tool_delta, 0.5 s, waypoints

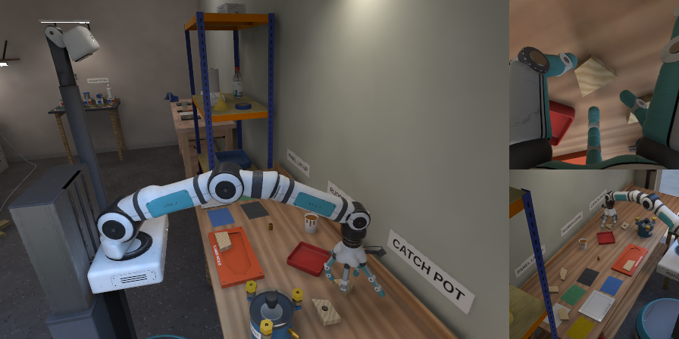R 303 730 728, 0 100 0, -88 0 -48, 76, tips 0 -46 147, 113 -37 129, 27 37 147, -27 37 147, -113 -37 129. Base. Camera 780, -1 40 92, 100 1 0

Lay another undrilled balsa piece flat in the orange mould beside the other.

R501498525500500500471t500516500i500500500m490487500r510487500l501501500 B500500500
